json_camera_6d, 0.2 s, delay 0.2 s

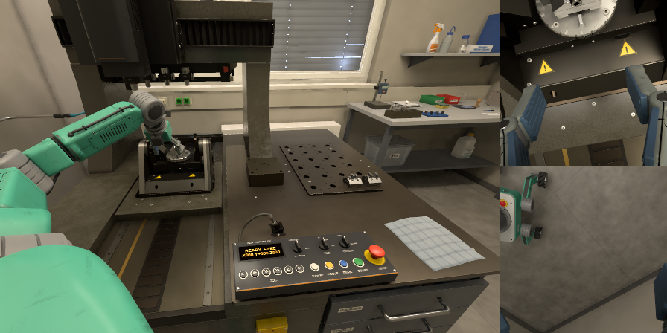R 563 226 -108, 0 88 48, 71 34 -62, 116. L -311 -59 803, -4 54 84, 100 -5 8, 70. Base. Head 45 28. Camera 468, 0 -88 -48
{"right": {"position": [0.563, 0.226, -0.108], "rotation": [0.707, -0.337, 0.622, 0.707, 0.339, -0.620], "gripper": 0.116}, "left": {"position": [-0.311, -0.059, 0.803], "rotation": [-0.082, -0.843, 0.532, 0.996, -0.046, 0.081], "gripper": 0.070}, "base": [0.000, 0.000, 0.000], "head": [0.784, 0.496]}

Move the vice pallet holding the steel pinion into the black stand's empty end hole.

{"right": {"position": [0.563, 0.226, -0.108], "rotation": [0.707, -0.338, 0.621, 0.707, 0.340, -0.620], "gripper": 0.116}, "left": {"position": [-0.325, -0.063, 0.814], "rotation": [-0.098, -0.850, 0.518, 0.994, -0.055, 0.097], "gripper": 0.070}, "base": [0.000, 0.000, 0.000], "head": [0.783, 0.496]}
